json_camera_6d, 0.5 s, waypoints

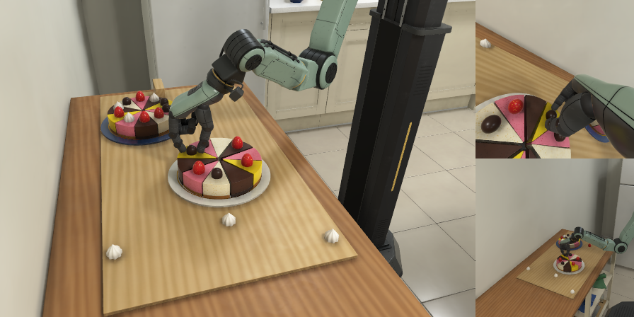R -112 -31 965, -1 84 55, -100 -3 3, 11, tips 20 35 149, 21 79 151, 8 53 83, -14 50 73. Base. Camera 579, 1 -84 -55
{"arm": {"position": [-0.112, -0.031, 0.965], "rotation": [-0.045, 0.547, -0.836, -0.999, -0.032, 0.033], "gripper": 0.011, "thumb": [0.020, 0.035, 0.149], "index": [0.021, 0.079, 0.151], "middle": [0.008, 0.053, 0.083], "ring": [-0.014, 0.050, 0.073]}, "base": [0.000, 0.000, 0.000]}

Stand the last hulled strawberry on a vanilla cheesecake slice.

{"arm": {"position": [-0.111, -0.091, 0.981], "rotation": [-0.009, 0.546, -0.838, -1.000, -0.014, 0.001], "gripper": 0.025, "thumb": [0.020, 0.026, 0.148], "index": [0.020, 0.087, 0.150], "middle": [0.008, 0.052, 0.088], "ring": [-0.014, 0.049, 0.078]}, "base": [0.000, 0.000, 0.000]}
